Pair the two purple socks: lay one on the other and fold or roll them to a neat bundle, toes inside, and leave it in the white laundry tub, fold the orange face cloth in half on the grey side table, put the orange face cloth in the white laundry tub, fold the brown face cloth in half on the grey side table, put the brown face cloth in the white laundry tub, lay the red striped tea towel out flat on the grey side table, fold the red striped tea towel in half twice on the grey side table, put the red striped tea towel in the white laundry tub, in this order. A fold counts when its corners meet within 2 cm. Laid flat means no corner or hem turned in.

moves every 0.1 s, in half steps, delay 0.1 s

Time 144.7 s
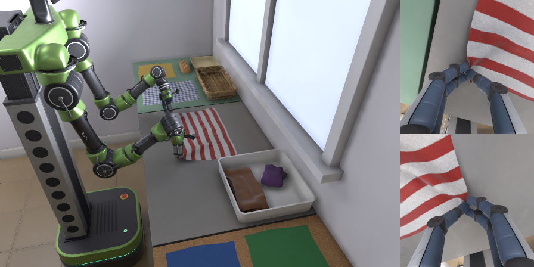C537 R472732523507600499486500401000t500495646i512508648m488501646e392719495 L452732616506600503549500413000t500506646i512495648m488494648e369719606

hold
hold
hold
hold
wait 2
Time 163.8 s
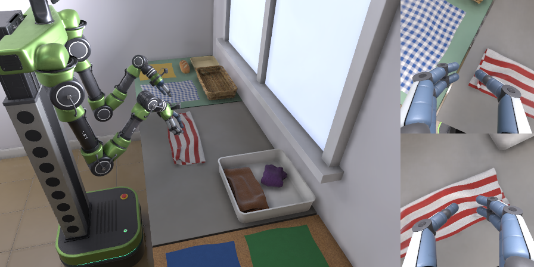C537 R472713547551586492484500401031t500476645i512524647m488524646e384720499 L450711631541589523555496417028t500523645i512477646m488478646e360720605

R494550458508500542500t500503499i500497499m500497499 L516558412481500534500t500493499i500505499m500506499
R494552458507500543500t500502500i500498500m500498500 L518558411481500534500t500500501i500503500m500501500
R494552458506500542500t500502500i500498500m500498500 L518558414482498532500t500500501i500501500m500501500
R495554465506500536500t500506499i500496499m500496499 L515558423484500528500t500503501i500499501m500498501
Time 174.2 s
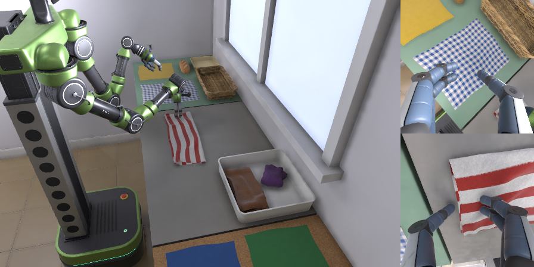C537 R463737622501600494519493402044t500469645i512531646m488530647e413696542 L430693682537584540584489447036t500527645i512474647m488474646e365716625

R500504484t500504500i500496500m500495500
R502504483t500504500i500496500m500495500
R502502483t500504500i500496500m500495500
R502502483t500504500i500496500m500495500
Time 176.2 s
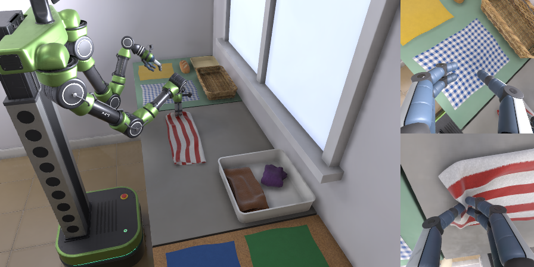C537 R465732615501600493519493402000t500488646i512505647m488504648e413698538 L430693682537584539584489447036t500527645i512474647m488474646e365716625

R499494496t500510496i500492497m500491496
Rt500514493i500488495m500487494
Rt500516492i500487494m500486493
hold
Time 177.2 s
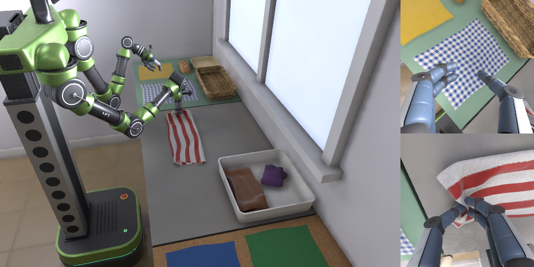C537 R465728613501600494519494402000t500490646i512503647m488503648e413699537 L430693682537584539584489447036t500527645i512474647m488474646e365716625

R514402419529508504500
R517410404533504506500
R520420391539502507500
R523434376545502508500
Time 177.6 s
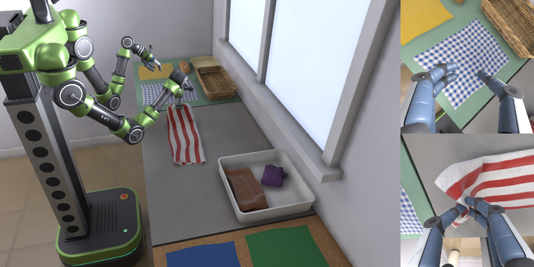C537 R468712601499599511515511402000t500490646i512503647m488503648e415703529 L430693682537584539584489447036t500527645i512474647m488474646e365716625

R525446366548502508500
R527464359548500508500
R528482356550500508500
R528504356550500508500
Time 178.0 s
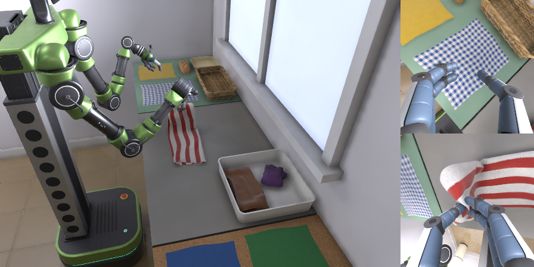C537 R471703584496594533513533407000t500490646i512503647m488503648e415708513 L430693682537584539584489447036t500527645i512474647m488474646e365716625

R526522358548500508500
R525538366545500508500
R524550377541500506500
R521560390535500505500
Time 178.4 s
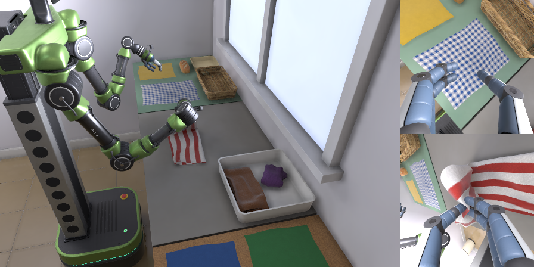C537 R477704558492579561511561422000t500490646i512503647m488503648e409713498 L430693682537584539584489447036t500527645i512474647m488474646e365716625

R519566402529500504500
R516570412527500504500
R514570419524500504500
R513568427521500504500
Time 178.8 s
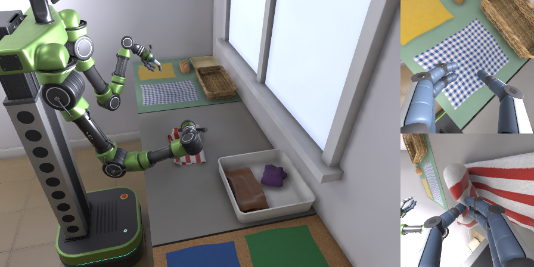C537 R480715541489566575509575435000t500490646i512503647m488503648e405715491 L430693682537584539584489447036t500527645i512474647m488474646e365716625

R511564437517500502500
R508558450514500501500
R506550459511500501500
R503536472
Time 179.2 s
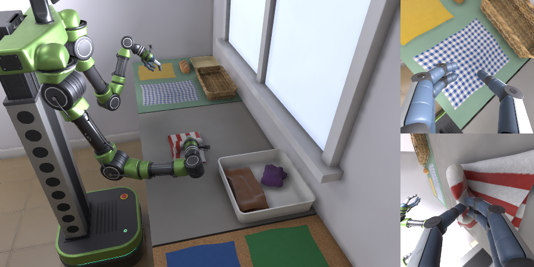C537 R482726530488556582508583444000t500490646i512503647m488502648e405715487 L430693682537584540584489447036t500527645i512474647m488474646e365716625

R502524483504500499500
R501512492
R499504496500500500500
hold
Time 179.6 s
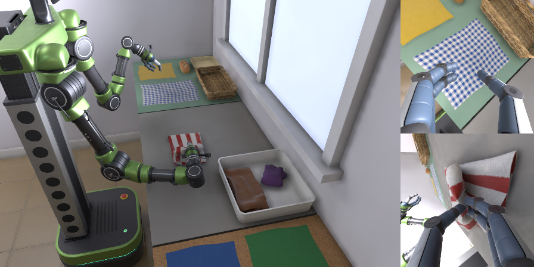C537 R483731527489553584508585448000t500490646i512503647m488502648e406715486 L430693682537584540584489447036t500527645i512474647m488474646e365716625

hold
R497498490
R496500483
R498500481
hold
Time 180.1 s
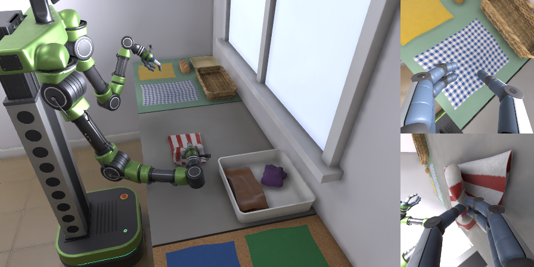C537 R483731525488553584507585447000t500490646i512503647m488502648e406715486 L430693682537584540584489447036t500527645i512474647m488474646e365716625

R499498496
hold
hold
hold
R499498498
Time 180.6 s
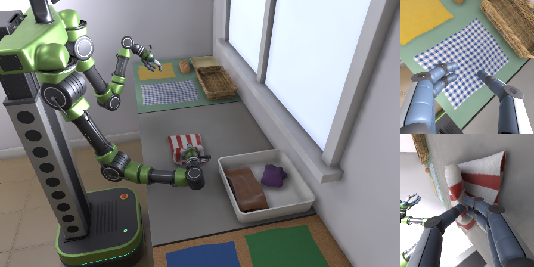C537 R483731524488553584507585447000t500490646i512503647m488502648e406715485 L430693682537584540584489447036t500527645i512474647m488474646e365716625

R499496496t500510494i500493496m500493495
Rt500498498i500507499m500507499
R499494493t500486499i500520500m500516499
R500490490t500483501i500522500m500521500
R501484486499502498500t500486501i500517500m500518500
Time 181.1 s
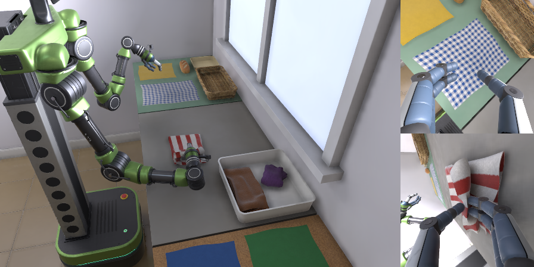C537 R483731523488553584507585447005t500487645i512510646m488509646e406714485 L430693682537584540584489447036t500527645i512474647m488474646e365716625

R502470477493506498500i500508500
R504456466487510497500t500498500m500504500
R503446462479514494500t500491500i500509500m500510500
R502444465470516488500t500490500i500510500m500510500
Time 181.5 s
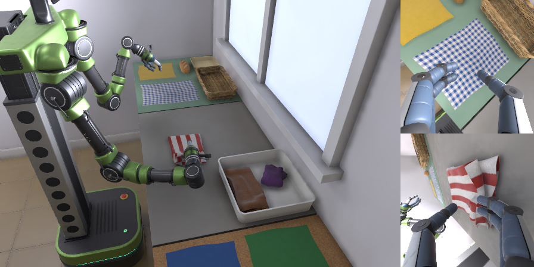C537 R484726519492557582506582443036t500473646i512526647m488526646e406715484 L430693682537584540584489447036t500527645i512474647m488474646e365716625

R501452473457518478500
R500460484446516474500
R498468491438516471500i500502500m500502500
R498470494436516469500
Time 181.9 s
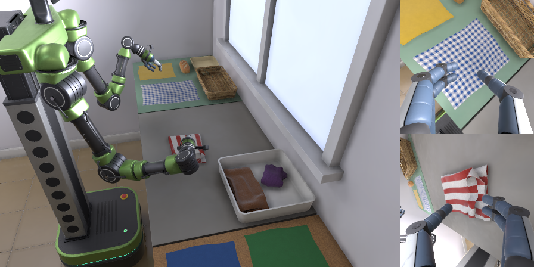C537 R485719514507576565508564424054t500463646i512535647m488535646e403715484 L430693682537584540584489447036t500527645i512474647m488474646e365716625

R497474493435516468500
R497476493436514469500
R496478495447512473500
R497482497461508480500
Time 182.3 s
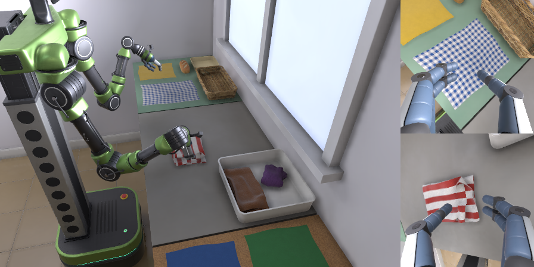C537 R485715513526591531509530405055t500463646i512536647m488536646e400717488 L430693682536584540584489447036t500527645i512474647m488474646e365716625

R497490497478504489500
R499496498489502496500
hold
hold
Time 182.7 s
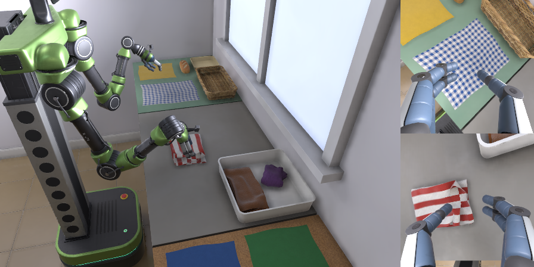C537 R485713512533593518508516402055t500463646i512536647m488536646e400717490 L430693682537584540584489447036t500527645i512474647m488474646e365716625

hold
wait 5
R498506523497502505500t500509500i500492500m500492500 L523504455501504504500t500507500i500493500m500493500
R497514547492506512500t500512500i500488500m500488500 L550510413499508508500
R497518567485508517500t500512500i500488500m500488500 L571514375500510513500
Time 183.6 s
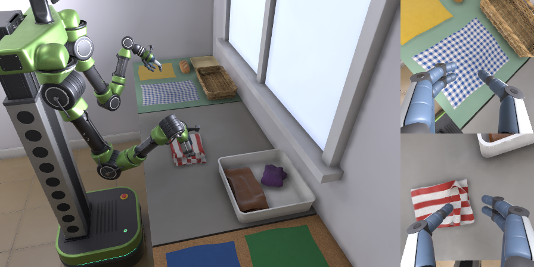C537 R485714514532593517507515401047t500468646i512532647m488532646e400717490 L432694679536585539583490446043t500531645i512471647m488471647e366716624

R499520568484508518500t500511500i500488500m500488500 L578516367499510514500
R498518571484508518500t500504499i500497500m500498500 L578516365499510514500
R497520569487508519500t500503500i500497500m500498500 L573516368499510514500
R496524565488508517500t500503499i500498499m500498499 L561512388499510511500
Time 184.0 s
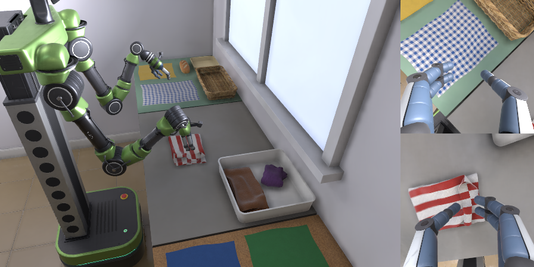C537 R485718525522597507501506400025t500479645i512521647m488522647e403716495 L445697657531588537581496441050t500534645i512467647m488467647e370717617

R495530558490506516500t500508497i500494498m500494498 L546508417499508508500
R496536549493504513500t500501500i500499500m500499500 L525504451
R497540544496500511500t500503499i500497499m500497499
R496544537499500508500t500497502i500500501m500500501 L502498493
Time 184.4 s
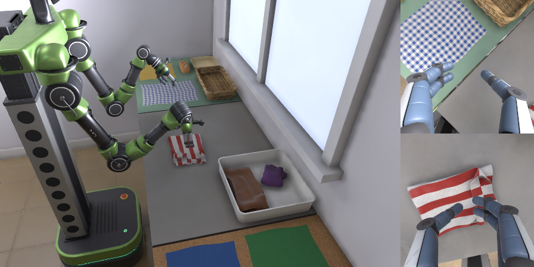C537 R484723535513599500497501400018t500483644i512518646m488518646e406715500 L452698644528589536579501438050t500534645i512467647m488467647e375716612

R496546529501500507500t500501500i500499500m500499500 L499498498
R497546518t500498501i500501501m500500501 L499498498
R498542507500500503500
R499532496
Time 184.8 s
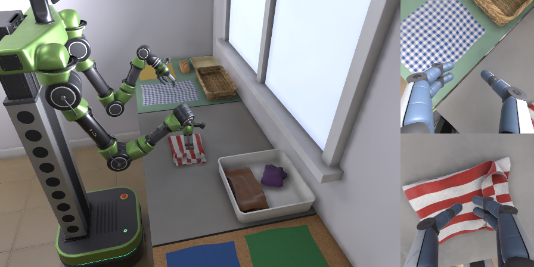C537 R484731540509600500497500400018t500482645i512518646m488518646e405715501 L453698643528589536578500438050t500534645i512467647m488467647e375716612

R500520484
R503508469
R506502457
R508500447
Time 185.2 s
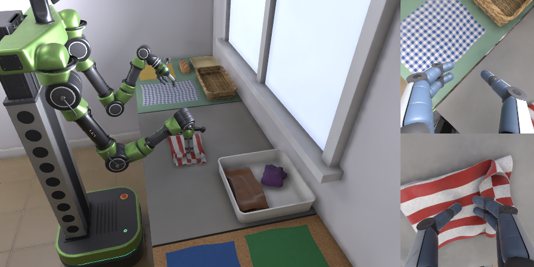C537 R484734537508600499497500400019t500481645i512518647m488518646e403715500 L453698643528589536578500438050t500534645i512467647m488467647e375716612

R507498442
R509496441
R508494440
R509482441
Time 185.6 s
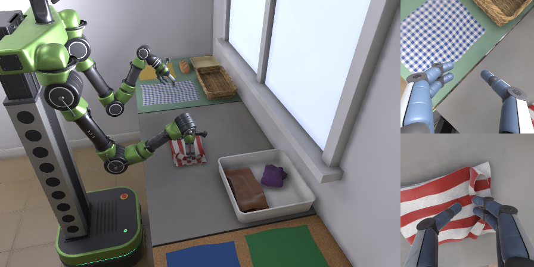C537 R486734527508600500497500400019t500481645i512518647m488517646e403716497 L453698643528589536578500438050t500534645i512467647m488467647e375716612

R506464438502500496500
R499438432508500488500
R488418428515502477500
R479414432519502472500
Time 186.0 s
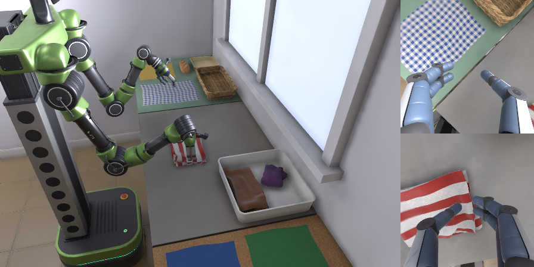C537 R487728517512599502497503400019t500481645i512518647m488517646e405715494 L453698643528589536578500438050t500534645i512467647m488467647e375716612

R477426444519502472500
R482452465513500481500
R492476484
hold
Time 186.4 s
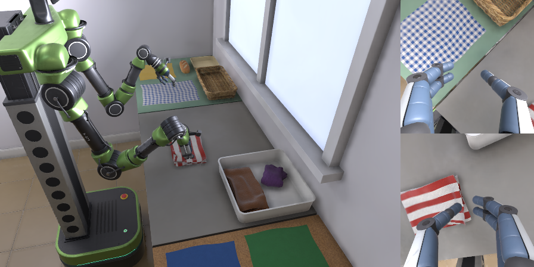C537 R484716508526596512498513401019t500481645i512518647m488517646e400717490 L453698643528589536578500438050t500534645i512467647m488467647e375716612

hold
hold
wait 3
L497500503
hold
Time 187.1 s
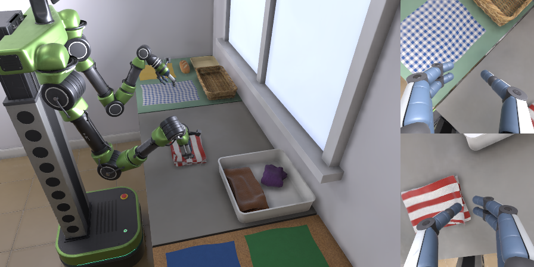C537 R484716508526596512498513401019t500481645i512518647m488517646e400717490 L453698643528589536578500438050t500534645i512467647m488467647e375716612

hold
hold
hold
R487514506505498509500t500491500i500508500m500509500
R473528511511496520500t500487500i500513500m500514500
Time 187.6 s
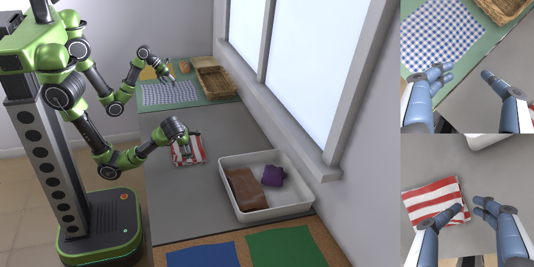C537 R484716508526596512498513401019t500481645i512518647m488517646e400717490 L453698643528589536578500438050t500534645i512467647m488467647e375716612

R463542515516496526500
R459544516518494529500t500494500
R459546516517494527500m500502500
R461544516516494526500
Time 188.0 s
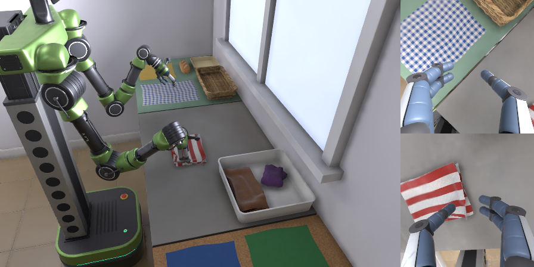C537 R479722511514597520498520402044t500469645i512530647m488530646e398717490 L453699643528589536578500438050t500534645i512467647m488467647e375716612

R471548515511496520500
R482548512507498512500
R490546510
R495540509
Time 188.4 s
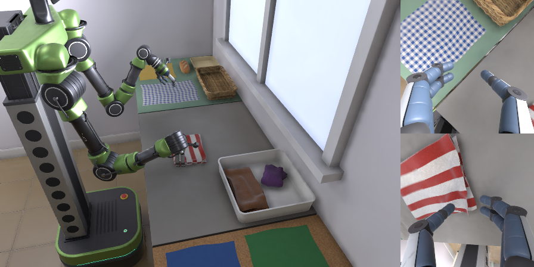C537 R474730513501596527498527404045t500468645i512531647m488531646e395718490 L453698643528589536578500438050t500534645i512467647m488467647e375716612

R494526512
R494514515
R494504521
R493500523
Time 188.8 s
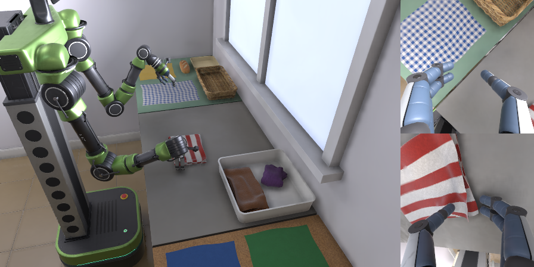C537 R473735515501596528498528404045t500468645i512531647m488531646e392719490 L453698643528589536578500438050t500534645i512467647m488467647e375716612

R494498521
R494498518
R496498508
R499496496
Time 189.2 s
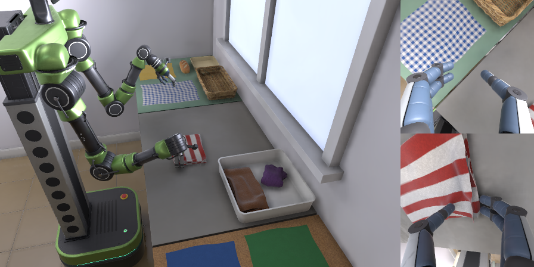C537 R472735519501596528498528404045t500468645i512531647m488531646e391719491 L453699643528589536578500438050t500534645i512467647m488467647e375716612

R501494486
R502494480
R503496485
R501496492
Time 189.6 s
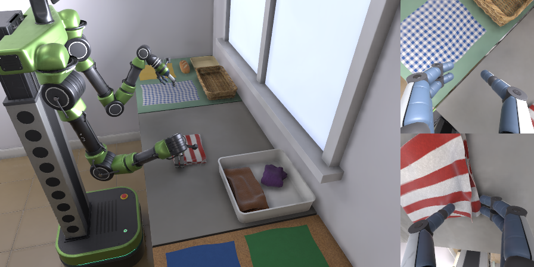C537 R472735518501596528497528404045t500468645i512531647m488531646e392719491 L453699643528589536578500438050t500534645i512467647m488467647e375716612

hold
hold
hold
R490494500490504500500t500503500i500497500m500497500
R482490499481510502500
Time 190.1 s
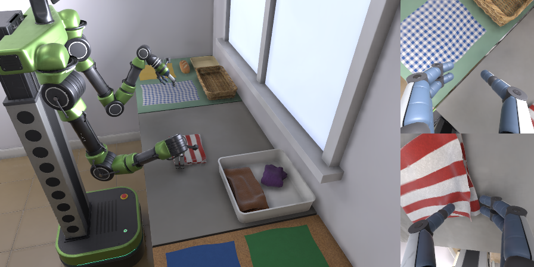C537 R473734517501596528498528404045t500468645i512531647m488531646e392719491 L453699643528589536578500438050t500534645i512467647m488467647e375716612

R474488500473514501500t500502500
R473488501473514501500t500504499i500497499m500497499
R476494499476512502500t500500501i500499500m500499500
R481502495481508502500t500499500
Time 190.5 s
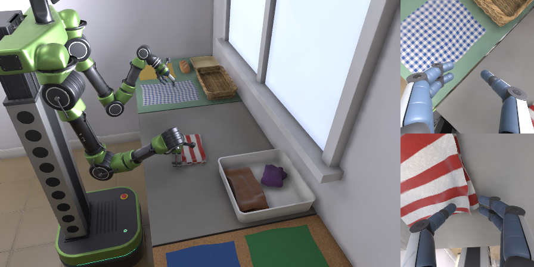C537 R470733516501599515491515402039t500472645i512528646m488528646e390719492 L452698643528589536578500438050t500534645i512467647m488467647e375716612

R486512489488506502500i500501500
R489518483m500501500
R493516475
R494510471
